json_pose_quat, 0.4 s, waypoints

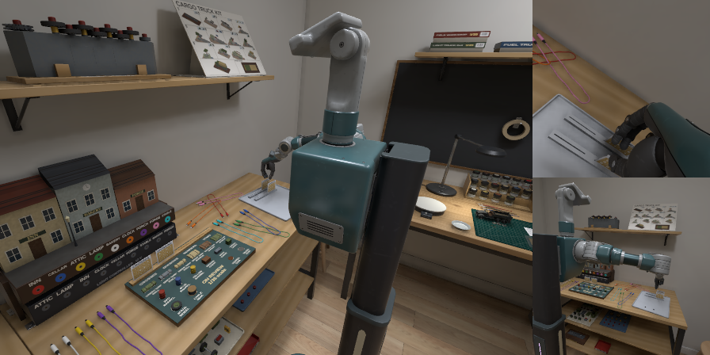R 547 -526 118, 1 0 -100, 99 -13 1, 13, tips 15 33 124, 23 60 126, 7 61 125, -10 40 66, -21 39 59. Base. Camera -114 581 680, 48 -78 -40, -85 -53 2
{"arm": {"position": [0.547, -0.526, 0.118], "rotation": [0.004, 0.752, 0.659, 0.003], "gripper": 0.013, "thumb": [0.015, 0.033, 0.124], "index": [0.023, 0.060, 0.126], "middle": [0.007, 0.061, 0.125], "ring": [-0.010, 0.040, 0.066], "little": [-0.021, 0.039, 0.059]}, "base": [0.000, 0.000, 0.000]}

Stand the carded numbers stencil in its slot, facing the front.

{"arm": {"position": [0.547, -0.568, 0.100], "rotation": [0.003, 0.753, 0.658, 0.003], "thumb": [0.015, 0.033, 0.125], "index": [0.023, 0.060, 0.125], "little": [-0.021, 0.040, 0.059]}}
